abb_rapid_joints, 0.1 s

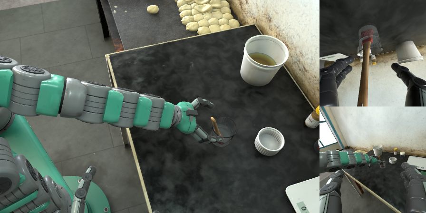R joints 96 -3 26 30 20 30 0, 235 -442 373, 90 32 -29, 29 -95 -14, 126, tips 0 -75 146, 12 74 147, -12 74 147. L joints -26 10 -29 20 12 5 -58, 609 -358 144, 76 -35 -55, 53 83 21, 88, tips 0 52 146, 12 -51 146, -12 -56 147. Camera 189 -608 929, 35 42 -84, 78 -62 1
T_ROB_R: MoveAbsJ [96.2,-3.0,26.5,29.5,19.9,30.2,-0.4], vmax, fine, tool0;
T_ROB_R: g_MoveTo 126.1;
T_ROB_R: Set_thumb [0.0,-74.9,145.6];
T_ROB_R: Set_index [11.5,73.6,146.7];
T_ROB_R: Set_middle [-11.5,73.6,146.7];
T_ROB_L: MoveAbsJ [-26.2,9.5,-28.5,19.9,12.1,4.8,-58.2], vmax, fine, tool0;
T_ROB_L: g_MoveTo 88.2;
T_ROB_L: Set_thumb [0.0,52.1,145.8];
T_ROB_L: Set_index [11.5,-50.5,146.4];
T_ROB_L: Set_middle [-11.5,-55.7,146.7];

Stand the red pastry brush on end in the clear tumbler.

T_ROB_L: MoveAbsJ [-31.9,8.3,-26.1,21.6,12.3,4.7,-60.7], vmax, fine, tool0;
T_ROB_L: g_MoveTo 120.7;
T_ROB_L: Set_thumb [0.0,70.6,145.5];
T_ROB_L: Set_index [11.5,-68.1,146.3];
T_ROB_L: Set_middle [-11.5,-71.7,146.6];
